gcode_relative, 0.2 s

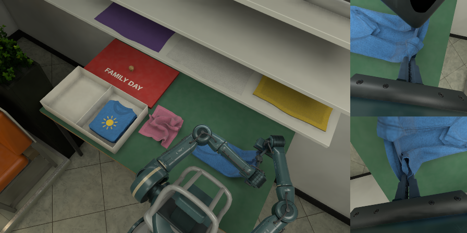R 597 -28 149, 9 12 -99, -24 97 9, 4. L 464 -62 148, 39 17 -90, 24 -97 -8, 4. Base. Camera -128 -40 1420, 37 32 -87, 72 -69 5

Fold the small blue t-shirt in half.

T1 G91 G1 X-1.0 Y2.6 Z1.8 A0.0 B0.0 C0.0 S4.3
T2 G91 G1 X-0.4 Y2.1 Z1.4 A0.0 B0.0 C0.0 S2.7
